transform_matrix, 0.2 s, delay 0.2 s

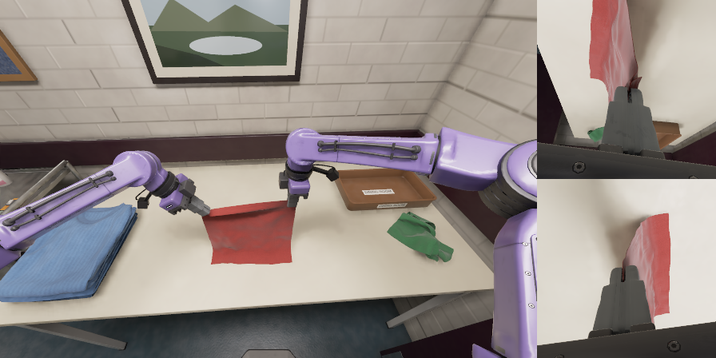R 510 -70 243, 6 3 -100, -100 -7 -6, 2. L 489 195 228, 8 -50 -86, 100 6 6, 2. Base. Head 0 43. Camera 133 0 691, 73 0 -68, 0 -100 0
right matrix: 0.073 -0.996 0.057 0.510 -0.997 -0.071 0.035 -0.070 -0.031 -0.059 -0.998 0.243; gripper: 0.002
left matrix: -0.024 0.996 0.084 0.489 0.863 0.063 -0.501 0.195 -0.505 0.060 -0.861 0.228; gripper: 0.002
base: 0.000 0.000 0.000
head: 0.001 0.752

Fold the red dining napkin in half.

right matrix: 0.073 -0.993 0.089 0.554 -0.997 -0.070 0.037 -0.068 -0.030 -0.091 -0.995 0.209; gripper: 0.000
left matrix: -0.017 0.993 0.116 0.534 0.868 0.072 -0.492 0.199 -0.497 0.092 -0.863 0.197; gripper: 0.000
head: -0.002 0.753
